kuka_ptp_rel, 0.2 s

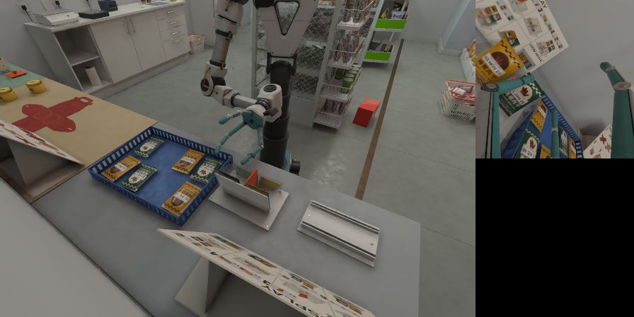R joints 14 19 -61 105 -58 -81 145, 585 -88 185, 94 -29 -16, -18 -86 47, 134, tips 0 -56 200, 95 55 195, -48 28 200. Torso joints 417. Base. Camera 1067 84 617, -71 -21 -68, -26 97 -3

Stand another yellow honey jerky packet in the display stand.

PTP_REL {A1 1.24, A2 1.45, A3 6.81, A4 7.92, A5 17.64, A6 -5.07, A7 -10.68}
GRIP(133.5)
